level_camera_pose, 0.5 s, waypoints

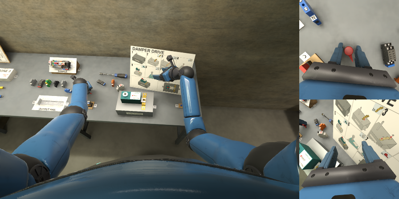R 62 676 564, -53 65 55, 72 0 70, 71. L -469 857 553, -28 88 37, 79 -1 61, 36. Base. Camera 881, 0 87 49, 100 0 0
R516669391447565555572500570071 L383714388472588537579499561036 B500500500

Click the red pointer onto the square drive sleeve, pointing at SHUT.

L383713388472588537579499561000
